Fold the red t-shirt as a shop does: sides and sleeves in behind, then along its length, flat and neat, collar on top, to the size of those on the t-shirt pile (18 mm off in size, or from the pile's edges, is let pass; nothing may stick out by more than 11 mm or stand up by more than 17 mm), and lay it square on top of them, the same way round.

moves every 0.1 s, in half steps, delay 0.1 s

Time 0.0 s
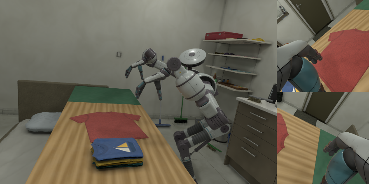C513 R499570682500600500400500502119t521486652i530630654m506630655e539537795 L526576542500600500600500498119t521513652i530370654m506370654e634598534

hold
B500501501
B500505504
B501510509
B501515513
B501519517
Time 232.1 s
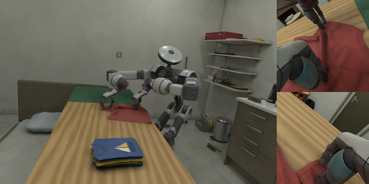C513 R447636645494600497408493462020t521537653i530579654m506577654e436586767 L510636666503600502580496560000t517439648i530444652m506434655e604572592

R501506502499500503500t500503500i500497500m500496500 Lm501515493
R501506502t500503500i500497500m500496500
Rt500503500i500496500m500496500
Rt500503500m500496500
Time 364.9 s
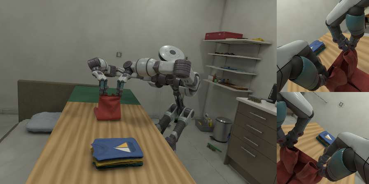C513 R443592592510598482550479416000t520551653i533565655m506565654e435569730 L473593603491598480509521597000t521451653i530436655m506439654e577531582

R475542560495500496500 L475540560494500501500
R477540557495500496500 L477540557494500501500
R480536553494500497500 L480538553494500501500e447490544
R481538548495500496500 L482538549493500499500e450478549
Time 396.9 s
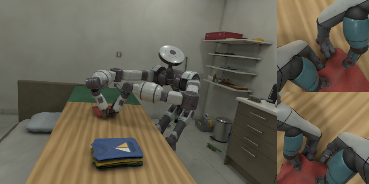C513 R448627598496569572551564442038t522529653i530587654m506588654e456569681 L460630608451563560498430571001t521458654i529435655m503438655e597581566

R495512512506500503500
R495510512506500503500
R494508513506500503500
R495508512505500502500
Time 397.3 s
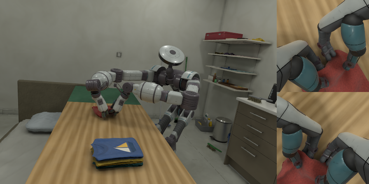C513 R447629600495565576549568445038t522529653i530587654m506588654e457570680 L460630608451563560498430571001t521458654i529435655m503438655e597581566

R497506511505500502500
hold
hold
hold
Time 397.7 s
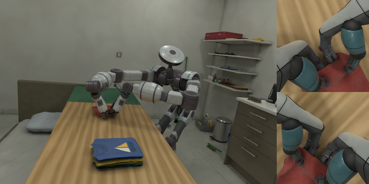C513 R446630602494562578548570448038t522529653i530587654m506587654e457571680 L460630608451563560498430571001t521458654i529435655m503438655e597581566

R498500501m500500501
hold
hold
hold
hold
hold
hold
hold
Rm500500499
hold
hold
hold
hold
hold
Rm500501501
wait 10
Rm499500500
hold
hold
hold
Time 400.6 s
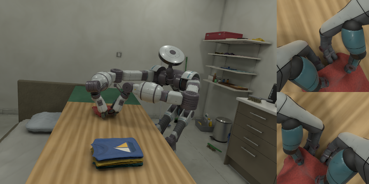C513 R446630602494562578548570448038t522529653i530587654m506587654e457571680 L460630608451563560498430571001t521457654i529435655m503438655e597581566

hold
Rm501500499
hold
Rm501500500
hold
hold
hold
hold
Rm499500500
hold
hold
Rm500500501
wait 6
Rm500501499
hold
hold
hold
hold
hold
Rm501500501
hold
hold
hold
hold
hold
Rm499500500
R501500497t500497500i500503500m499503500
R502500492497500499500t500496500i500504500m499505500 L501496497e497486499
R506498487m500505500 L501492497497500499500e497484499
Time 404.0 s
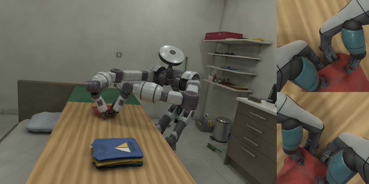C513 R446630602494562578548570448039t521528653i530588654m506588655e457571680 L460630608451563560498430572000t521457654i529435655m503438655e597581566

R507496484496500498500t500498500m500504500 L501488497495500498500
R508492482495500498500m500504500 L502486499492500498500
R506490483495500498500m500500499 L499484498491500496500
R508486482492500498500m500498500e503488494 L498482501491500496500
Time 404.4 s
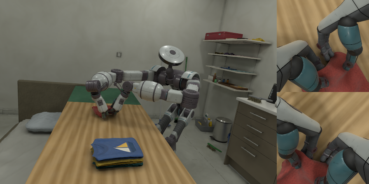C513 R447629599495564576549568446047t521525653i530591654m506593655e458571678 L460628608451565558497432574000t521457654i529435655m503438655e597578566

R508484482491500496500 L499480503491500496500
R505480485491500496500 L501478502491500496500
R504478491491500496500 L501480502491500496500
R502478495491500496500 L498480501491500496500
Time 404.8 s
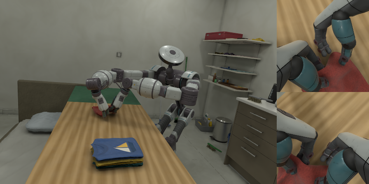C513 R449626595496569573551564442046t521525653i530591654m506591655e459569677 L460624608453570554496437578000t521457654i529435655m503438655e594573567

R500478500491500496500 L498480504492500498500
R501478502491500496500 L498480504494500497500
R499478503492500498500 L500484504494500497500
R500480500492500498500 L498484504494500497500
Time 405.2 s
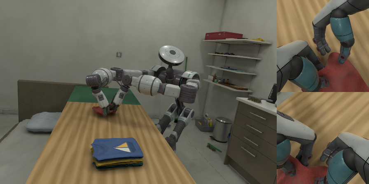C513 R449622594498573568552559438046t521525653i530591654m506591655e456567681 L460621608455574550494442581000t521457654i529435655m503438655e592570568

R500484500494500497500 L499488503495500498500
R498488501 L499490503
L499496503499500498500
L500498500
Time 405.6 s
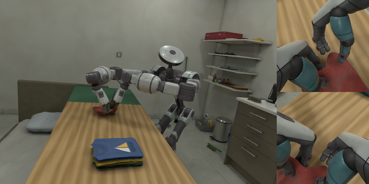C513 R449619594499576565553555436046t521525653i530591654m506591655e454566683 L459618609456576547493445583000t521457654i529435655m503438655e590567568

hold
R500500500
hold
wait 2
Re500512500
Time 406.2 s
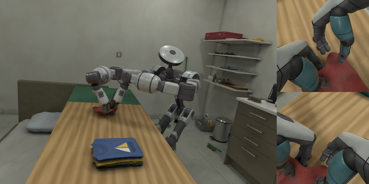C513 R449618594499576565553555436046t521525653i530591654m506591655e454566683 L459618609456577547493445583000t521457654i529435655m503438655e590567569

Re500528500
Re502540499
Re503540498
R500500500500500500500e504538495
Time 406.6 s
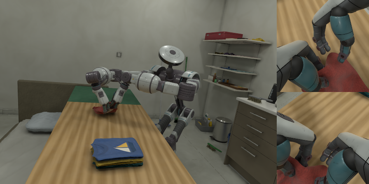C513 R449618594499576564553555436046t521525653i530591654m506591655e454571683 L459618609456577547493445583000t521457654i529435655m503438655e590567569

Re506538494
Rt500499500i500501500m500501500e508538493
R498500497503500501500t500495500i500505500m500505500
R499500494504500502500t500492500i500508500m500508500
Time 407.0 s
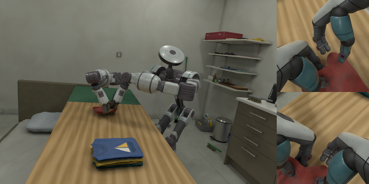C513 R449618594500577564553555435047t521524653i530592654m506592655e455578682 L459618609456577547493445583000t521457654i529435655m503438655e590567569

R497500490506500503500t500490500i500510500m500510500e515480478
R496502489508500502500t500489500i500510500m500510500e519474473
R494500490509500504500t500489500i500510500m500510500e521474468
R497502490509498504500e523480471
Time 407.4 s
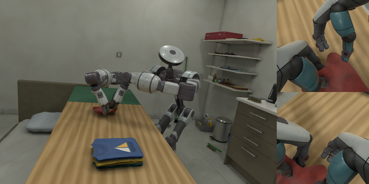C513 R448618593499573568552559438072t521512653i530604654m506604655e458576678 L459618609456577547493445583000t521457654i529435655m503438655e590567569

R497502495509498504500
R501504497507500505500
R500512500507500505500
R500516500506500503500
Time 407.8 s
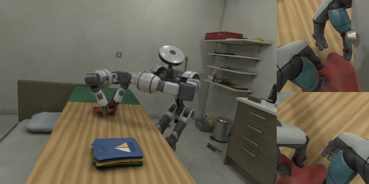C513 R448619592496569572550564442082t521507653i530609654m506609655e462573673 L460618609456577547493445583000t521457654i529435655m503438655e590567569

R502520499506500503500e513518486
R502522499506500503500
R500522500508500502500
R500520500
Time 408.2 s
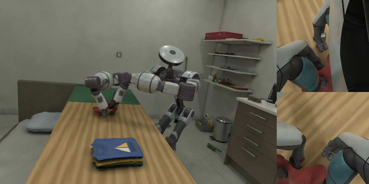C513 R448623592495565576549568445082t521507653i530609654m506609655e465576670 L459618609456577547493445583000t521457654i529435655m503438655e590567569

R503520501504500502500
R501518502504500502500
R498512501
hold
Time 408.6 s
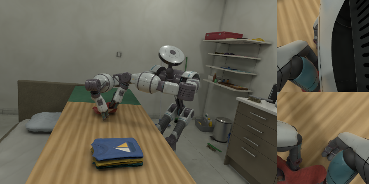C513 R448627592494563578548570447082t521507653i530609654m506609655e467578668 L459618609456577547493445583000t521457654i529435655m503438655e590567569

hold
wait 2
R500500504t500498500i500502500m500502500e492492507
R500498509t500495500i500505500m500505500e486492515
R499498514e480490521
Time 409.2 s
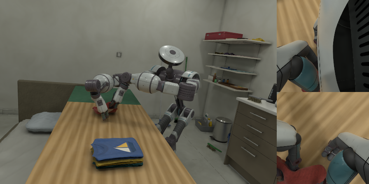C513 R448627592494563578548570447083t521506653i530610654m506610655e467577668 L459618609456577547493445583000t521457654i529435655m503438655e590567569

R499498519e475494525
R497498520499500498500e476496530
R496498521
R496498521
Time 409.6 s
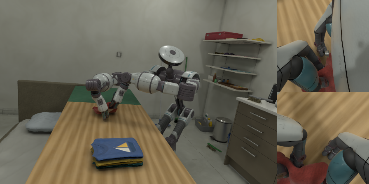C513 R448626596494563578548570447091t521502653i530614654m505614655e462576673 L459618609456577547493445583000t521457654i529435655m503438655e590567569

R498498524497500499500e471494535
R496498525e471488535
R493496529e472486536
R493498532e474484535
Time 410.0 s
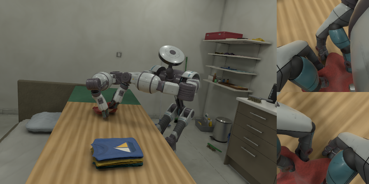C513 R447626601494564577549569447091t521502653i530614654m506614655e457575680 L459618609456577547493445583000t521457654i529435655m503438655e590567569

R490498535e472478536
R488498536e474484535
R490498531e479494532
R492498523
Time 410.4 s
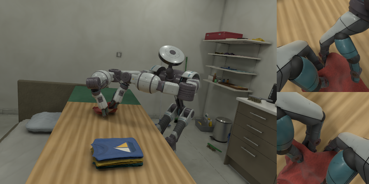C513 R445626607494564577549569447091t521502653i530614654m506614655e451571687 L459618609456577547493445583000t521457654i529435655m503438655e590567569

R490492515
R492484509499500498500
R491474505496500498500
R493468504
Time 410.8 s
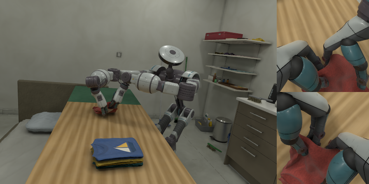C513 R443624611494564576549569446091t521502653i530614654m506614655e449571691 L459618609456577547493445583000t521457654i529435655m503438655e590567569

R493468504497500499500
R492472502497500499500
R491474500495500498500
R493478499
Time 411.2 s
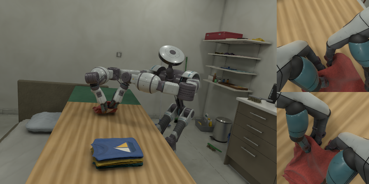C513 R441618612495566575550567445091t521502653i530614654m505614655e448568693 L460618609456577547493445583000t521457654i529435655m503438655e590567569

R495480498496500498500
R494484497496500498500
R494484497496500498500
R494486497497500499500e501486502
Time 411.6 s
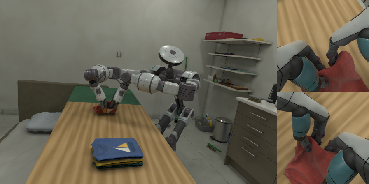C513 R440614611496569573551564442091t521502653i530614654m505614655e448567694 L459618609456577547493445583000t521457654i529435655m503438655e590567569

R494486497497500499500
R495488496497500499500
R498490497497500499500
R498496497497500499500
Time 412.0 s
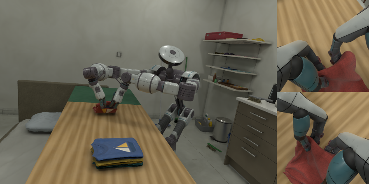C513 R439611610497570571551562441091t521502653i530614654m506614655e448565694 L460618609456577547493445583000t521457654i529435655m503438655e590567569

R497498499
hold
hold
hold
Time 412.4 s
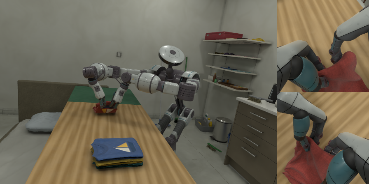C513 R438611610497571570551561440091t521502653i530614654m506614655e448565694 L459618609456577547493445583000t521457654i529435655m503438655e590567569

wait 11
R502502499t500501500i500498500m500499500
R503504498t500504500i500495500m500496500
R503504498497500499500t500505500i500494500m500495500
R503504498t500505500i500494500m500495500
R503504498t500505500i500494500m500495500
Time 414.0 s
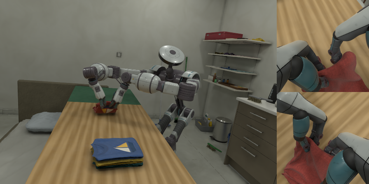C513 R439611610497572570552561440083t521506653i530609654m506610655e448565694 L460618609456577547493445583000t521457654i529435655m503438655e590567569

R503504498497500499500t500504500i500494500m500495500
R503504498t500504500i500494500m500495500
R503504498t500504500i500495500m500495500
R503504498499500498500t500504500i500495500m500495500
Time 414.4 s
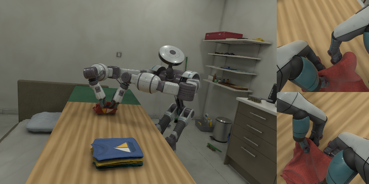C513 R440612609497573569552560439071t521511653i530601654m506604655e447566695 L459618609456577547493445583000t521457654i529435655m503438655e590567569

R502502496t500504500i500495500m500495500
R502502499497500499500t500504500i500495500m500495500
R503504498t500504500i500495500m500495500
R503504498497500499500t500504500i500495500m500494500
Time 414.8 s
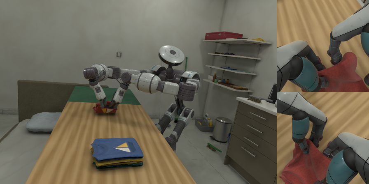C513 R440613609498574568552559438060t521516653i530595654m506598655e447566695 L459618609456577547493445583000t521457654i529435655m503438655e590567569

R502504496t500504500i500495500m500494500
R503504498t500504500i500496500m500494500
R503504498497500499500t500504500i500496500m500494500
R503504498t500505500i500496500m500494500
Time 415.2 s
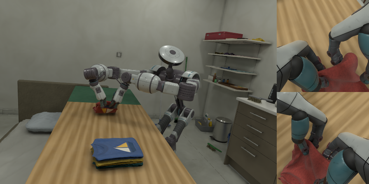C513 R441614608498574567553558438049t521521653i530589654m506590655e447567695 L459618609456577547493445583000t521457654i529435655m503438655e590567569

R503502498t500505500i500496500m500494500
R503504498499500498500t500505500i500496500m500494500
R503502498t500505500i500496500m500494500
R502504496t500505500i500496500m500494499
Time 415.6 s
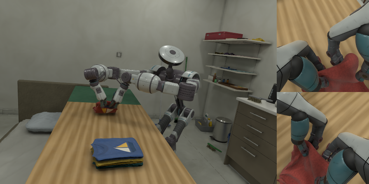C513 R442615608499575566553556437036t521526653i530584654m506583655e447568695 L460618609456577547493445583000t521457654i529435655m503438655e590567569

R504504495t500505500i500496500m500494499
R504504495498500501500t500505500i500495500m500494500
R504504495t500505500i500495500m500495500
R504504495t500505500i500495500m500495500
